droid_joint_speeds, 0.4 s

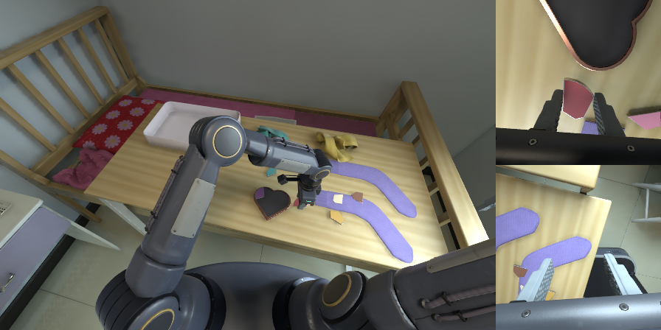R joints 39 10 -22 83 -7 70 -154, 261 -601 264, 0 0 -100, -99 -11 0, 63. L joints -33 72 21 75 -42 58 -20, 406 -182 62, 0 0 -100, 100 -6 0, 38. Torso joints 543. Base. Camera 46 0 748, 60 2 -80, 3 -100 0

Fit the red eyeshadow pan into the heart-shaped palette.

[0.00, 0.00, 0.00, 0.00, 0.00, 0.00, 0.00, 0.43, 0.51, -0.11, 0.27, 0.23, -0.38, 0.07, -1.97, 0.69, 0.000, 0.000, 0.000, 0.000]
